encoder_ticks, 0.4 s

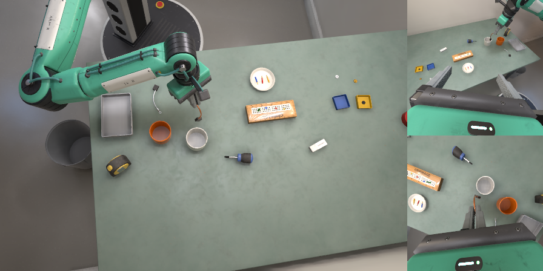R joints 55 71 -41 119 73 -100 -123, 524 -419 170, 28 -8 -96, -30 -95 0, 5. L joints 66 28 -38 116 -97 80 -8, 544 14 324, 24 -77 -59, -97 -20 -13, 110. Torso joints 562. Camera 673 -701 1015, -9 24 -97, 85 52 5
2673,2860,1583,3406,2882,914,649,5,2799,2368,1618,3364,940,2962,1962,110,562

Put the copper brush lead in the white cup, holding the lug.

2669,2860,1579,3333,2858,918,648,0,2799,2368,1618,3364,940,2962,1962,110,562
